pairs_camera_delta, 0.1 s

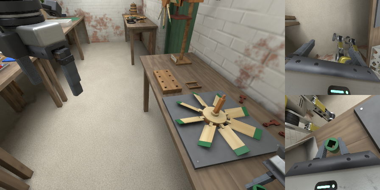R 331 292 370, -67 66 34, 1 -44 90, 35. L -196 -26 286, 0 77 63, 94 21 -26, 110. Base. Camera 537, 0 -77 -63

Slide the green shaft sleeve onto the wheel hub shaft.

R: position x=+6 y=-43 z=+21 rotation rx=-9.0 ry=+15.0 rz=-3.4 grip=-10 | L: position x=+0 y=+0 z=+0 | base forward=+0 left=+0 turn_left=+0.0
